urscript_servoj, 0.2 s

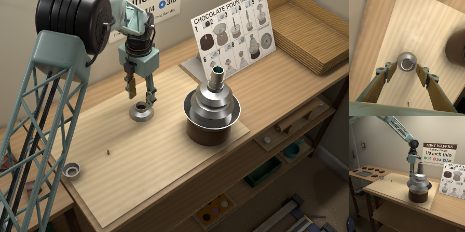R joints -24 57 75 0 48 25, 892 388 94, 0 0 -100, 0 -100 0, 73. Torso joints 224. Base. Camera 153 -297 1187, 52 37 -77, 62 -79 4
servoj([-0.4241, 0.9871, 1.3151, -0.0029, 0.8449, 0.4289])
rq_move(149)
set_torso([0.224])
set_base([0.000, 0.000, 0.0000])

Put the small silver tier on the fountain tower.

servoj([-0.4240, 0.9858, 1.3208, -0.0014, 0.8357, 0.4280])
set_base([0.000, 0.000, -0.0002])
